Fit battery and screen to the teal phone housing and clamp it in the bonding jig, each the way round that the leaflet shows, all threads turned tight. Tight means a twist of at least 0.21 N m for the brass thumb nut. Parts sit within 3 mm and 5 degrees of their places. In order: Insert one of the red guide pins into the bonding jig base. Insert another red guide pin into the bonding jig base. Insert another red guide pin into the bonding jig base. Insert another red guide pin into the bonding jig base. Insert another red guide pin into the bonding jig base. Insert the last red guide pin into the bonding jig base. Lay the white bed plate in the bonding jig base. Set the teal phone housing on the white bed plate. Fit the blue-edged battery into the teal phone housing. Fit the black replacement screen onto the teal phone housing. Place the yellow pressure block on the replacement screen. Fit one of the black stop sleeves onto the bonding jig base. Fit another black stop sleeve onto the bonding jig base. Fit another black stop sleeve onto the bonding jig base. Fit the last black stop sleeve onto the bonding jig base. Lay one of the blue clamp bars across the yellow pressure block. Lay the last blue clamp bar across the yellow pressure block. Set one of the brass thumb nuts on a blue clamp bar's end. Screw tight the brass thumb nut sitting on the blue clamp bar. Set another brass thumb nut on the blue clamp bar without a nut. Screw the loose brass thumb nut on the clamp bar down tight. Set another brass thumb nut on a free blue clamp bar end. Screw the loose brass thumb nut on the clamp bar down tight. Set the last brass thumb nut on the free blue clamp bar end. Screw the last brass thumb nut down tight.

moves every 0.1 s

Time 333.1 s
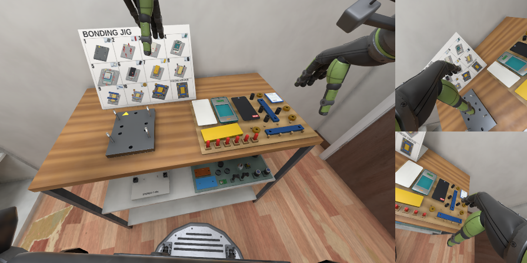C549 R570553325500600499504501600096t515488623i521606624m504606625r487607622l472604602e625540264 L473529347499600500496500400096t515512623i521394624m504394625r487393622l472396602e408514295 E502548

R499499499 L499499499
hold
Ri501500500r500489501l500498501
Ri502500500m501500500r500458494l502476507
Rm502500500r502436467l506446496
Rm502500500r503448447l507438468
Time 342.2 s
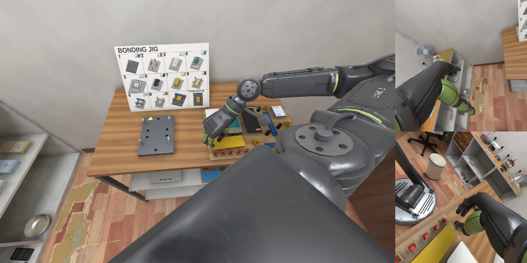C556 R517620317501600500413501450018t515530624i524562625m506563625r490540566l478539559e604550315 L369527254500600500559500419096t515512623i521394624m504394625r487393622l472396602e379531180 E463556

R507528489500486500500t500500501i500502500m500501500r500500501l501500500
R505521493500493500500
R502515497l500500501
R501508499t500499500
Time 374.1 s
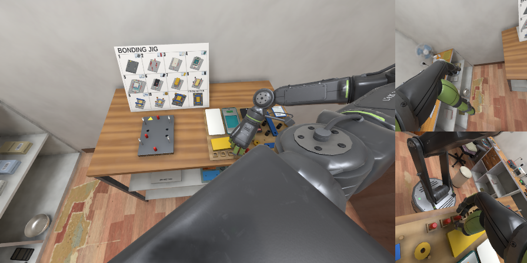C556 R545636316501600500438501421021t515529625i524565625m506565626r490540566l479539560e609548307 L369526253499600499559500419096t515512623i521394624m504394625r487393622l472396602e379531179 E463556

hold
hold
Rt500505500i500496501m500494500
hold
Rt500505500i500496500m500494500
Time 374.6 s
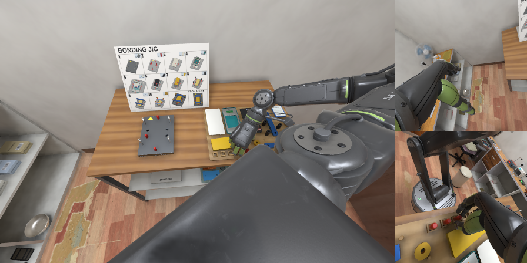C556 R545636316501600500439501421015t515532625i524563626m506561626r490540566l479539560e609548307 L369526253499600500559500419096t515512623i521394624m504394625r487393622l472396602e379531179 E463556

R500499500t500505500i500493500m500494500
Rt500505500i500494500m500494500
Rt500505500i500494500m500494500
Rt500500499i500493499m500499499
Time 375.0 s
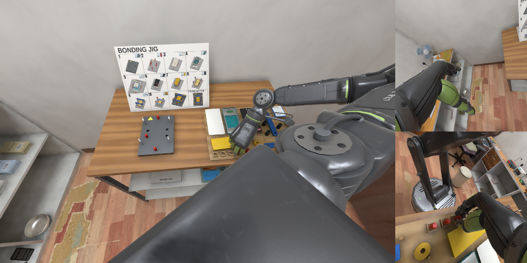C556 R545636316501600500439501421006t515536625i524556626m506556627r490540566l479539560e609548307 L369526253499600500559500419096t515512623i521394624m504394625r487393622l472396602e379531179 E463556

Rt500505498i499497499m500497498
Rt500510497i499497498m500495497r500500497l500501498
Rt501509497i499500499m500496498l501500497
R500494500t501508498i499499499r500500497
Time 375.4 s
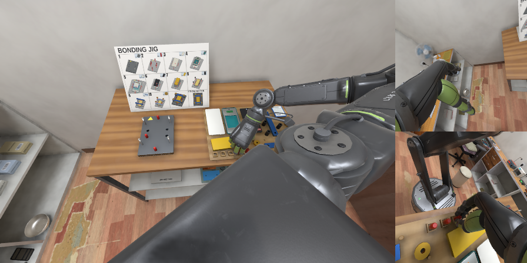C556 R545636316501600500439501421004t515536624i524555625m507556626r490540565l479539558e609548307 L369526253499600499559500419096t515512623i521394624m504394625r487393622l472396602e379531179 E463556

R500484500t500507498i499497499r500500497l500500498
R492479505t499506498r500500497l500500498
R478479513
R465484520r500501498l500501498
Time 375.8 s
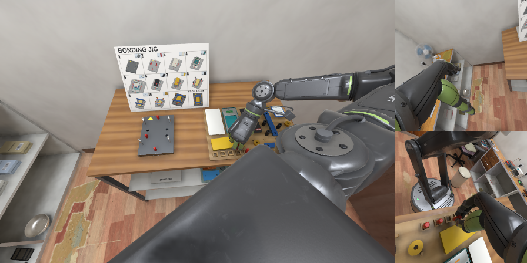C556 R542630318501600501439501421004t516536624i524555625m507556626r490540561l479539555e609548308 L369526253499600500559500419096t515512623i521394624m504394625r487393622l472396602e379531180 E463556

R457490524500501500500
R452495525
R451497522500501500500r500501499l500501499
R451497519
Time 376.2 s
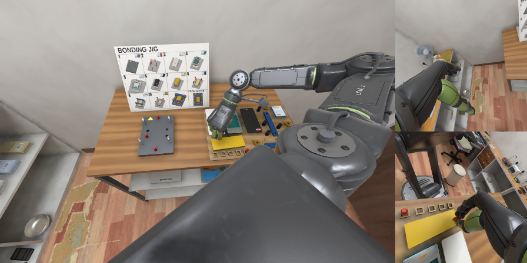C556 R523626328501600500438501422004t515536624i524555625m507556626r490541560l478540554e597555324 L369526253499600499559500419096t515512623i521394624m504394625r487393622l472396602e379531179 E463556

R450497516500501501500t500508498m499495498r500501498e462510532
R449498513t500507498l501500499e459507530
R448498511501501501500t500508498
R448498509t500506498m500496498
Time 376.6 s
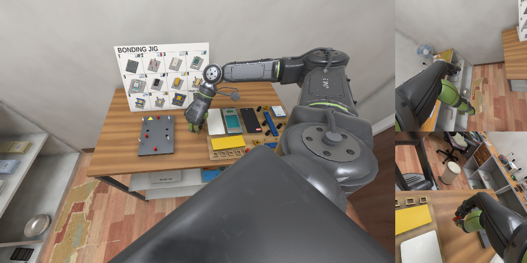C556 R499626336501600500437500423004t515537624i524555625m506555626r490542558l479541553e579558337 L369526253499600499559500419096t515512623i521394624m504394625r487393622l472396602e379531179 E463556

R448497506501501500500t500507498
R449499503t500508498m500495498
R451501500t500509497r500501499l500500499
R457503499500501501500
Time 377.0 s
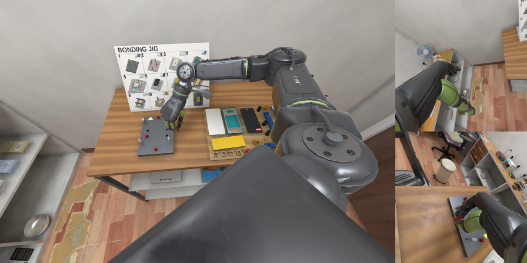C557 R476626338501600500436501423004t516537624i524555625m506556626r490542558l479541552e559562344 L369526253499600499559500419096t515512623i521394624m504394625r487393622l472396602e379531179 E463556

R465506498i499496499r499501498l500501499
R477509498e475503503
R490512499t499506498i500497499m500496498e487503501
R498509500r500500501l500499501
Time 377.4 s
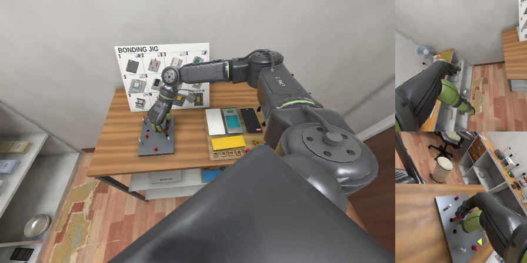C556 R465630338501600500435501424004t516537624i524555626m506556626r489543556l478542551e549564346 L369526253500600500559500419096t515512623i521394624m504394625r487393622l472396602e380531179 E463556

R501505499
Rr500500502
hold
hold
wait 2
